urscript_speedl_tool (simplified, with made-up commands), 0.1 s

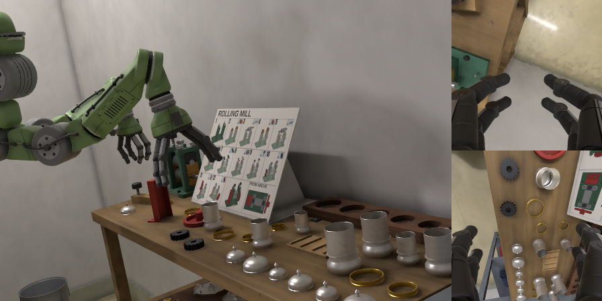R -131 246 1330, 20 98 -5, 84 -14 52, 126, tips 18 -74 147, 18 74 147, -18 74 147, -18 -74 147. L -375 308 2033, 5 100 6, -78 0 62, 44, tips 19 30 146, 18 -30 147, -18 -30 147, -18 30 147. Base. Camera 430, -3 16 99, 98 17 0

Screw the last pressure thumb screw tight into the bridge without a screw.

right: speedl(in_tool([0.000, 0.000, 0.000, 0.00, 0.00, 0.00]), a=5)
right: rq_move(0)
right: set_thumb([0.000, 0.000, 0.000])
right: set_index([0.000, 0.000, 0.000])
right: set_middle([0.000, 0.000, 0.000])
right: set_ring([0.000, 0.000, 0.000])
left: speedl(in_tool([0.195, -0.133, 0.010, -0.10, 0.00, -1.37]), a=5)
left: rq_move(166)
left: set_thumb([0.000, 0.000, 0.000])
left: set_index([0.000, 0.000, 0.000])
left: set_middle([0.000, 0.000, 0.000])
left: set_ring([0.000, 0.000, 0.000])
set_base([0.000, 0.000, 0.00])
